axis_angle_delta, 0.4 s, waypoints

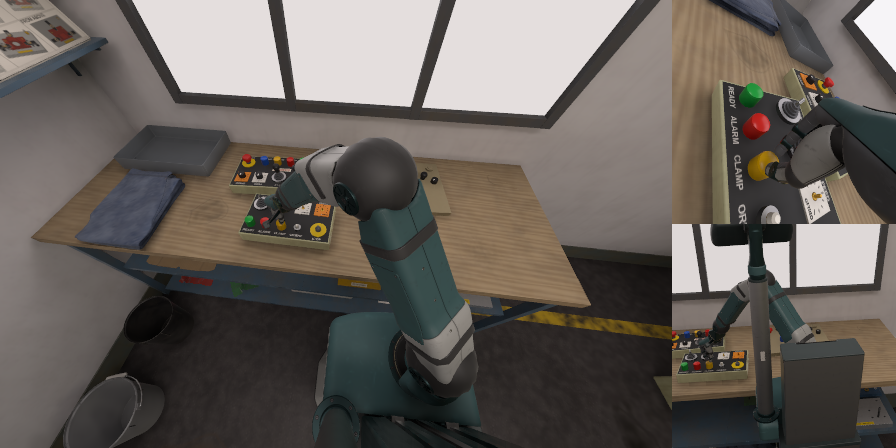R 461 425 102, 0 0 -100, 71 71 0, 4, tips 15 32 125, 16 59 126, 7 43 74. Base. Camera 11 180 747, 57 5 -82, 9 -100 0

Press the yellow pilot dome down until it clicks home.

position: 0.0 0.0 -0.7; rotation: 0.75 0.33 0.58 0.1; gripper: 0.0; thumb: 0.0 0.8 0.0; index: 0.1 -0.8 0.0; middle: 0.0 0.0 0.0
base: 0.0 0.0 0.0
